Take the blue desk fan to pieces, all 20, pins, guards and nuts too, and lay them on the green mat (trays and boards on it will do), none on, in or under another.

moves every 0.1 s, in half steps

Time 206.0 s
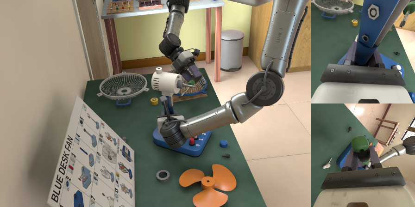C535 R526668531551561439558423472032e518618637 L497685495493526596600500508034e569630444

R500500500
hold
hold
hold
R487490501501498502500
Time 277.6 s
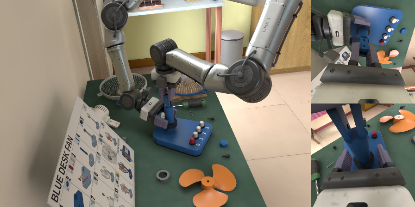C535 R499687490584526452450500413067e452601545 L497663492500600501590500456021e553616432

R498500492499574498500
R497502499500590500500
R495500496500588500500
R493498495500582500500
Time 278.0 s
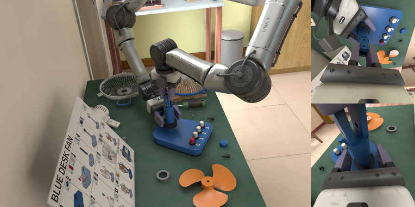C535 R498687489541526412409500458067e453611572 L497663492500600501590500457021e553616432

R492500498500578500500
R491500501500576500500
R491500501500576500500
R491500501500578500500e644564554
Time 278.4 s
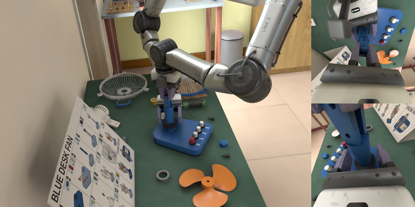C535 R497687489497525403400500503067e478627596 L497663492500600501590500457021e553616432

R492502502500588500500e643556517
R490502503500596500500
R494504506502600499500
R492502507502602499500
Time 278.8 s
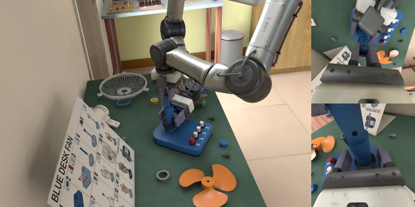C535 R495687490433526430428501569067e507638595 L497663492500600501590500457021e553616432

R495502507502602499500
R497500506500598500460
R500500507500592500460
R501498506500574500460
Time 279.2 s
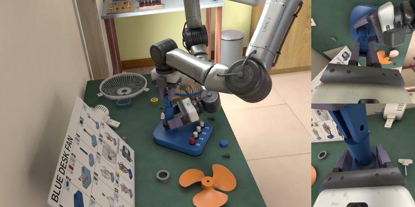C535 R494688492404526487486500599060e531640574 L497663492500600501590500457021e553616432

R502498503500542500460
R504498495500514500460
R503498494500502500490
R503498494499500498490
R503498494500500500490
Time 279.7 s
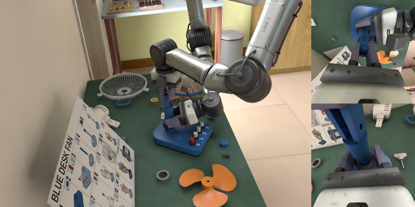C535 R494688492404526498498500600055e535640566 L497663492500600501590500457021e553616432

hold
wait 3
R503498489500460500500
R504498486500422500500
R505498485498400501500
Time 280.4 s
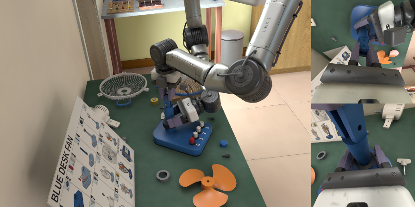C535 R494688492407526473472500596055e529641577 L497663492500600500590500457021e553616432

R506498487500400500500e377490612
R509498488500400500500e361476591
R510496490498400501500
R511496491498400501500
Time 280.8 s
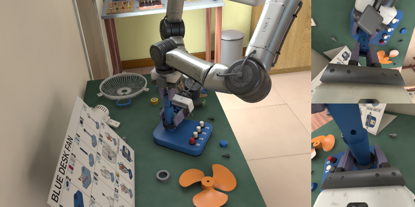C535 R495688490441526424421500561055e502636597 L497663492500600500590500457021e553616432

R512496493498402501500
R510496494498412501500
R510496497500420500500
R508496498500426500500
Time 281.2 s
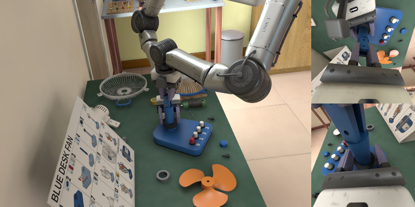C535 R497687489501526403400500499055e472624594 L497663492501600501590500456021e553616432

R506498499500428500500
R504498500500426500500
R505498501500420500500
R502498503500416500512
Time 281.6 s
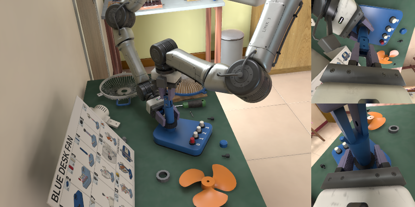C535 R499687490556526422419500442055e452608567 L497663492500600501590500456021e553616432

R500498504500416500500
R498498504501426502500
R496498500501456502500
hold
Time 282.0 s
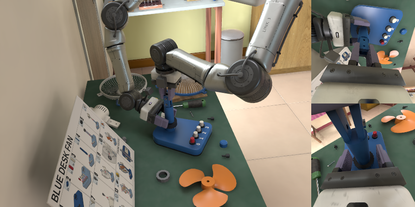C535 R499687491587526457456500410067e452600544 L497663492500600502590500457021e553616432

R500500500500498500500
hold
hold
hold
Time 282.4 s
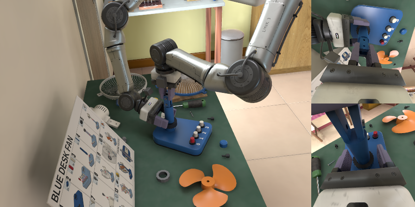C535 R499687491587526458457500410067e452600543 L497663492500600501590500457021e553616432

hold
hold
R501500495499536498500
R500500493497574499500
R496502498500594500500
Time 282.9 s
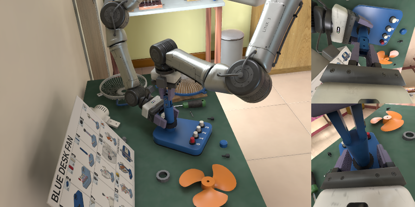C535 R499687490569525432430500429067e450603554 L497663492501600501590500457021e553616432

R494500497500596500500
R493500495500588500500e565578657
R493500500502580499500e590578633
R490500499500574500500
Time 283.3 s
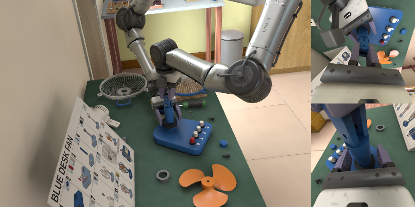C535 R498687489524526406403500475067e462618585 L497663492500600501590500457021e553616432

R491500501500576500500
R492500502500582500500
R492502502500590500500
R490504503500596500500
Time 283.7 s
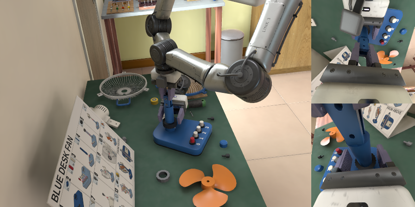C535 R496687489462525411408501539067e491632598 L497663492500600501590500457021e553616432

R491504505502598499500
R492502507502600499500
R495502507502600499460
R498500508500594500460
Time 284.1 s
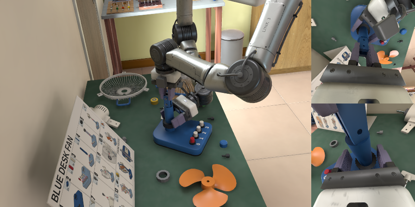C535 R494687490414526455454501589067e520640587 L497663492500600501590500457021e553616432

R500500507500586500460
R501500506502560499500
R503500501502528499460
R508498493499508498490
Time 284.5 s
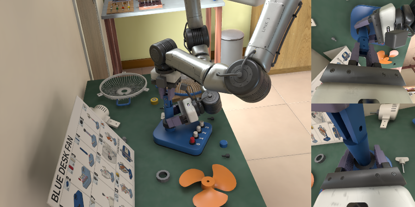C535 R494687492404526488487500599054e533640572 L497663492501600501590500457021e553616432

R507498492499502498490
R507498492499500498490
hold
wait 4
R505498488499462498500
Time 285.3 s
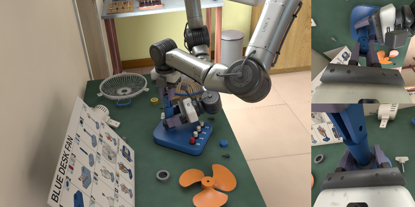C535 R494687492404526488488500599054e533640571 L497663492501600501590500457021e553616432

R507498484499424498500
R507498484497404499500
R510498485498404501500
R511498487498404501500
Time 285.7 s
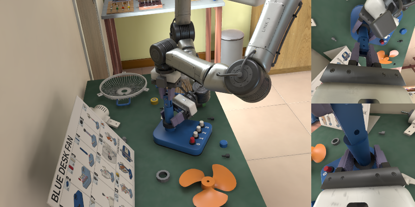C535 R494687491428526436434500575054e514639592 L497663492501600501590500457021e553616432

R512498489498402501500
R511496491498404501500
R512496493498408501500e349444494
R511498496500416500500e349436462
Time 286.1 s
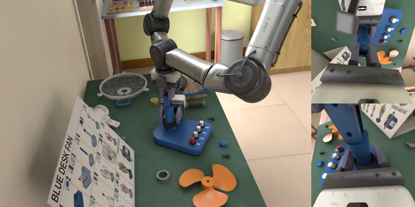C535 R496687489485526405401500515054e484630598 L497663492501600501590500457021e553616432

R510498497500424500500e360432433
R508498498500430500500e377428409
R506498499500430500500e394424388
R504498500498426501500
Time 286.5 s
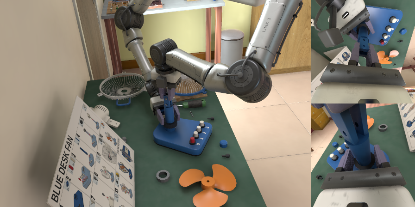C535 R498687490530526408405500469054e458615581 L497663492501600501590500456021e553616432

R503500501498418501500
R501500502500414500513
R499500503500414500500
R496500500500436500500
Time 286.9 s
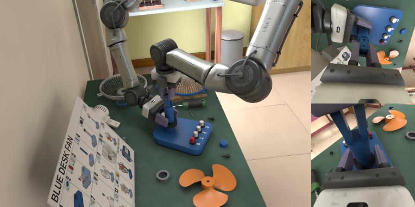C535 R500687491580526446444501417057e451602550 L497663492500600502590500457021e553616432

R494500497498468501500
hold
hold
R501498497500500500500
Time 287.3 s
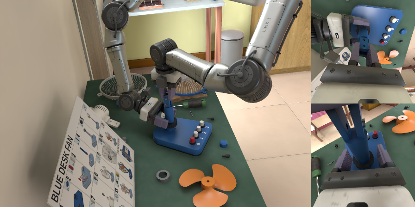C535 R499687491587526458457500410067e452601544 L497663492500600502590500457021e553616432

hold
hold
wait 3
R502498496
hold
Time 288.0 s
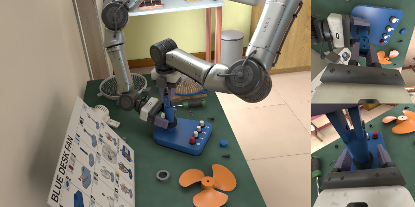C535 R499687491587526458457500410067e452600543 L497663492500600502590500457021e553616432

hold
hold
R500500496500538500500
R498500492499574498500
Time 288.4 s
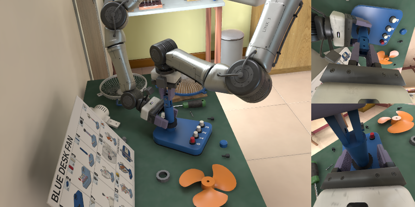C535 R499687490583526451449500414067e451601547 L497663492501600502590500457021e553616432

R495500496499592498500
R493500495500592500500
R491500496500586500500e561576654
R490500499500578500500e587576632
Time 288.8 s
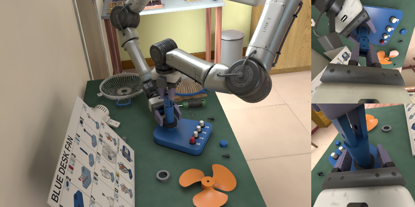C535 R498687489538525411408500461067e457614579 L497663492500600501590500457021e553616432

R492500498500574500500e614578614
R493502500500574500500
R492502502500580500500e645570564
R489500502500590500500e657564532
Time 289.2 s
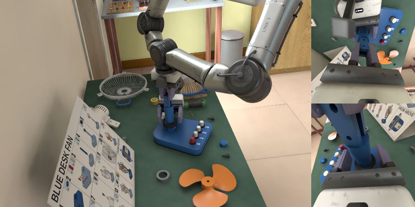C535 R496686489480525405402501521067e482629597 L497663492501600501590500457021e553616432

R490502503502596499500e660558501
R491504505502598499500
R492502507503600501500
R493500508501600502460
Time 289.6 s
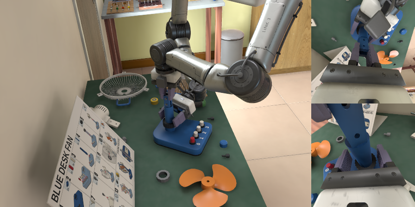C535 R494687490424526440438500579067e513639592 L497663492500600501590500457021e553616432

R498500508500596500460
R500500507500588500460
R503500505502564499500
hold
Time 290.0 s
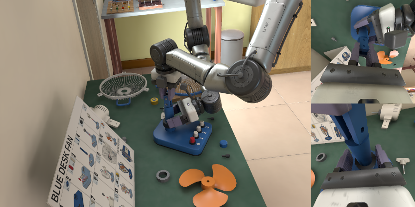C535 R494687492404526487486499599056e533640573 L497663492501600501590500457021e553616432

R504498495499508498460
R504498491497502499490
R504498491497500499490
R504498491497498499490
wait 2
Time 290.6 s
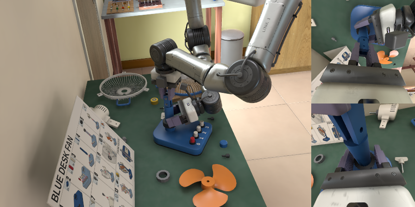C535 R494687493404526488488499599055e533640571 L497663492501600501590500457021e553616432

R504498486497462499500
R504498484497424499500
R506498483497404499500
R507498484497404499500
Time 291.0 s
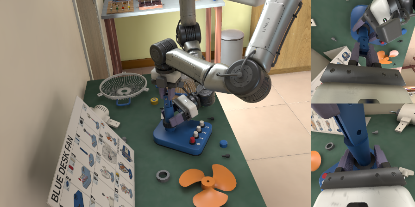C535 R494687491418527450448499585055e521640587 L497663492501600501590500457021e553616432

R510498485497402499500e359470576
R511498487497402499500
R510496490497404499500
R511496491497408499500
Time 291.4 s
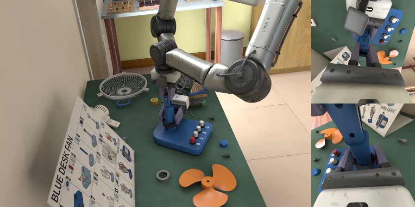C535 R496687490462526411408499540055e493633599 L497663492501600501590500457021e553616432

R509498492499416498500
R509498495499424498500
R507498496499428498500
R505498497499430498500
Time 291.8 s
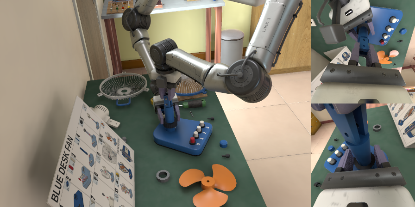C535 R498687489524526406403499476055e464619588 L497663492501600501590500456021e553616432

R505498497499424498500
R504500500500416500500
R501500502500412500512
R499500503500416500500
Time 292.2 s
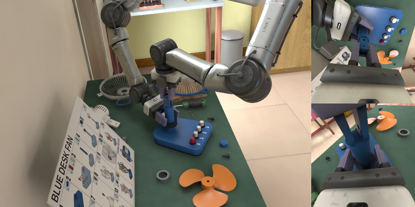C535 R500687490571525435432500426055e450604557 L497663492501600501590500457021e553616432

R497500502501436502500
R497500499501466502500
hold
hold
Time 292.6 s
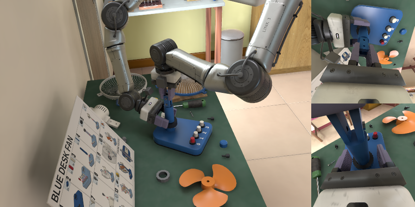C535 R499687491587526458457500410067e452600543 L497663492501600502590500457021e553616432

hold
hold
hold
hold
R500500496499538498500
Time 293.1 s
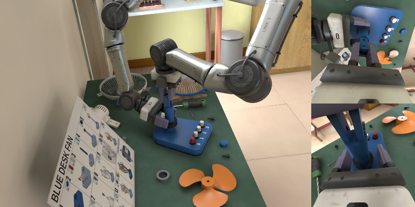C535 R499687491587526458457500410067e452600543 L497663492501600501590500457021e553616432

R498500492499574498500
R495500496500592500500
R493498492500592500500
R493498495500584500500
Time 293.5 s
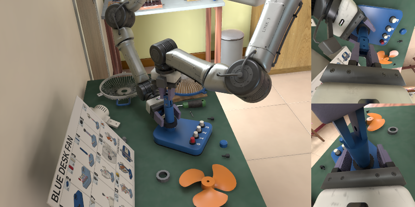C535 R499686489550525417414500448067e453610571 L497663492501600501590500457021e553616432

R493500500500576500500e593580638
R493500500500572500500
R493500500500570500500
R491500501500576500500
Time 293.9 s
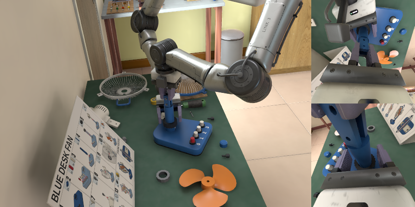C535 R497686489497526403400500503067e475626596 L497663492501600501590500457021e553616432

R489500502500586500500e661562535
R490502503500594500500
R489504504502598499500
R492504507502600499500
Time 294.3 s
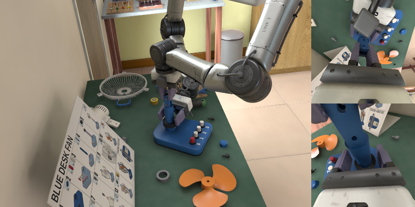C535 R495686489439526425423501564067e507637597 L497663492501600501590500457021e553616432

R495502507502600499500
R498500508500596500460
R498498508500590500460
R501498506502570499460
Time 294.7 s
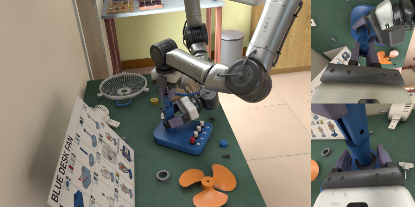C535 R494687491406526478477501597063e532640578 L497663492500600501590500457021e553616432

R501498502503538501500
R504500495500512500460
R507498492497502499490
R507498492499500498490
R507498492500500500490
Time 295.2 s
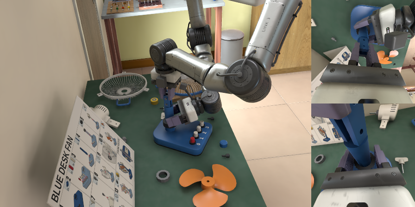C535 R493687492404526488487500599054e536640572 L497663492501600501590500457021e553616432

hold
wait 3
R505500488497462499500
R504500484497424499500
R506498483498404501500
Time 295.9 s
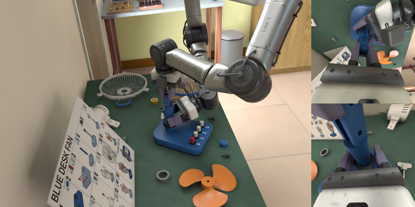C535 R494687492410526465463500593054e530640581 L497663492501600501590500457021e553616432

R510498485498402501500
R511498487498402501500
R510498490497402499500e350464556
R511498491497404499500e344456530
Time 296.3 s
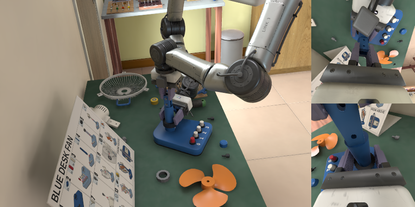C535 R495687490454526415412500548054e503636599 L497663492501600501590500457021e553616432

R512498493500406500500e339446498
R509498495500416500500e343438463
R508498498500426500500e354430434
R506498499500432500500e369426412
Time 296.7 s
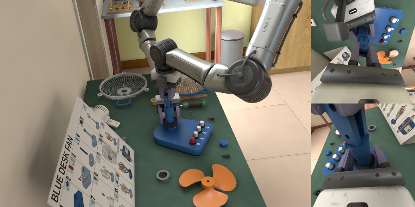C535 R498686489511526404401500489054e471624593 L497663492501600501590500457021e553616432

R504500500500434500500
R504500500500430500500
R503500501500422500500
R501500502500416500513
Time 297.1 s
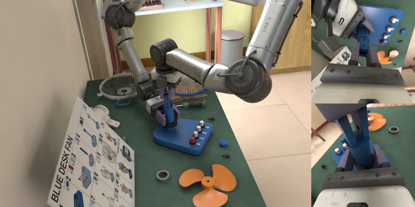C535 R499686490551525418415500447054e451608568 L497663492500600501590500457021e553616432

R498500504501416502500
R495500503501428502500
R491500501501458502500
hold
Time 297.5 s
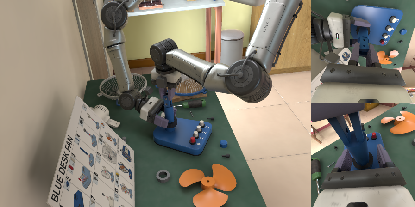C535 R499686490587526457456500410067e452600544 L497663492501600502590500457021e553616432

hold
R500500500498500501500
hold
hold
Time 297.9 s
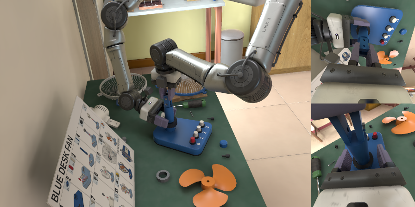C535 R499686491587526458456500410067e452600544 L497663492500600502590500457021e553616432

R501500495500536500500
R499500491500574500500
R497500495499592498500
R494500494499592498500
